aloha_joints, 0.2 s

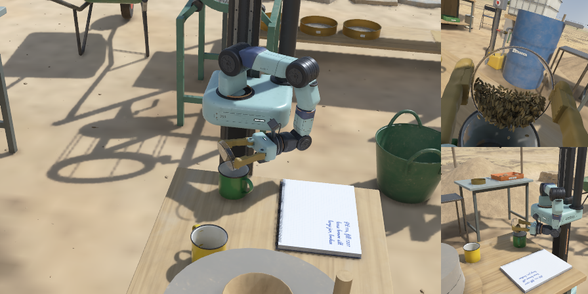R joints -61 76 108 -64 90 3, 303 22 133, 57 -82 3, -82 -57 0, 86. Torso joints 565. Camera 1607 172 951, -85 -12 -52, -15 99 3
[-1.060, 1.322, 1.883, -1.118, 1.574, 0.054, 0.86, 0.565]

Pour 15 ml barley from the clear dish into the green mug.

[-1.066, 1.365, 1.841, -1.109, 1.617, 0.056, 0.80, 0.565]
